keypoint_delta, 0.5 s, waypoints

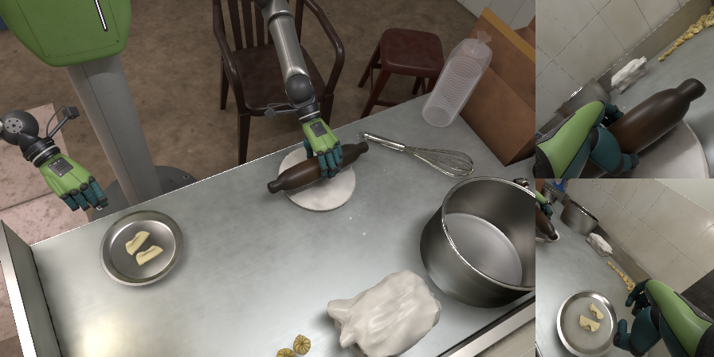R -341 815 457, 28 93 -23, 74 -36 -57, 13, tips 17 27 106, 17 67 107, 6 43 74, -10 40 66, -22 39 60. L 184 916 637, 15 95 -29, -44 33 84, 53, tips 14 -11 124, 20 -79 125, 4 -79 125, -13 -80 121, -28 -80 109. Camera 978, 4 83 55, 100 -5 0

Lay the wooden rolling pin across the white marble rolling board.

R501499500495503503502500497t499500500i500499500m500500500r500500500l500500499 L502505505506495490493505514t499455486i500524494m500514496r500505499l501503500
